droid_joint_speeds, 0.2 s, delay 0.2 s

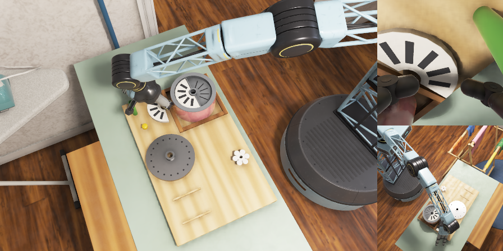R joints 23 82 -17 36 6 75 36, 812 -456 38, -27 -9 -96, 42 -91 -3, 51, tips 0 -38 160, 30 122 160, 0 36 162, -30 124 157. Torso joints 560. Camera 990 136 1076, -20 -38 -90, -85 52 -3

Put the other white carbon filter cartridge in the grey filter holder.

[0.00, 0.00, 0.00, 0.00, 0.00, 0.00, 0.00, 0.67, 0.000, 0.000, 0.000, 0.000, 0.000, 0.000, 0.000, 0.000, 0.000, 0.000, 0.000, 0.000, 0.000]
